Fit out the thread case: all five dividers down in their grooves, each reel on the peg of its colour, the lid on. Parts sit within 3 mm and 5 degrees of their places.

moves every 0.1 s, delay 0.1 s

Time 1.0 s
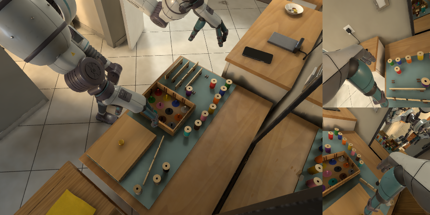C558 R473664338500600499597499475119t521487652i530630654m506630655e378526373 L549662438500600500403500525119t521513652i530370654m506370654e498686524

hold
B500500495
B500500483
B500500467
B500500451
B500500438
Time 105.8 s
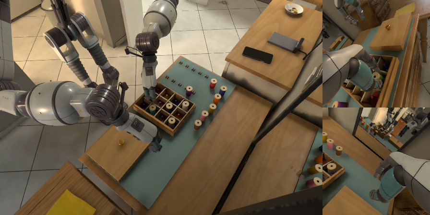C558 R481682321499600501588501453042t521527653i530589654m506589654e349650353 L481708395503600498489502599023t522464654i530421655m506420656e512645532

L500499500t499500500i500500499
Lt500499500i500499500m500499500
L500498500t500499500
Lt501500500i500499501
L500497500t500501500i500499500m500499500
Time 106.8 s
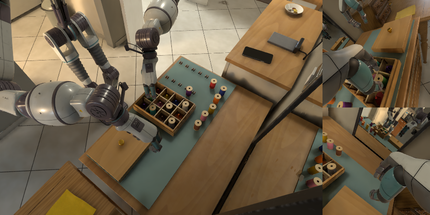C558 R481682321499600501588501453042t521527653i530589654m506589654e349650353 L481702395503600498489502599039t522472653i530413654m506412655e514642532

L540498503500494501500t500501500
L551500504501492500500
L556500505500491500500e505489511
L557499505500491501500
L557500505500491501500
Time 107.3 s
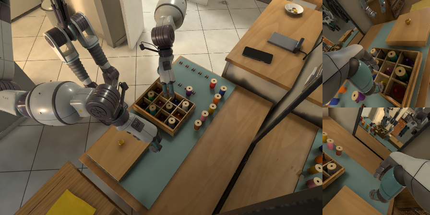C558 R482682321499600501588501453042t521527653i530589654m506589654e348650353 L504701397502600499477502597043t522474653i530411654m506410655e516638536

L556500505500491500500
L556500505500490500500
L557499504500490500500
L557500504500490500500e503492498
L557500504500491500500e504491496
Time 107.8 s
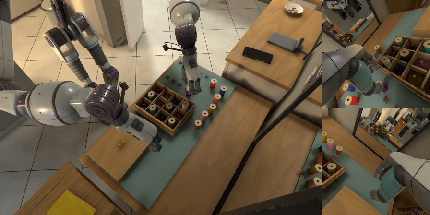C558 R481682321499600501588501453042t521527653i530589654m506589654e348650353 L532701400500600500461501592043t522474653i530411654m506410655e517635539

L556499505500491500500
L556500505500491500500
L556499505500490500500
L556500505500491500500
L552502505500492500500
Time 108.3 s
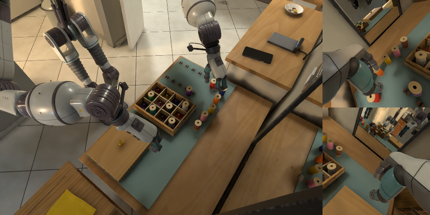C558 R481682321499600501588501453042t521527653i530589654m506589654e348650353 L561701402499600500447499585043t522474653i530411654m506410655e519632536

L540506503500494499500
L525509502500496499500e499499489
L511509501e500499494
hold
hold
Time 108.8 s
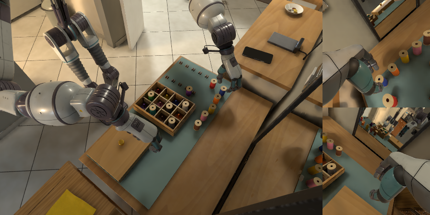C558 R482682321499600501588501453042t521527653i530589654m506589654e349650353 L576704403498600500440499580043t522474653i530411654m506410655e518631530

hold
L500508500
L500517500
L499520501
L500512500500500499500
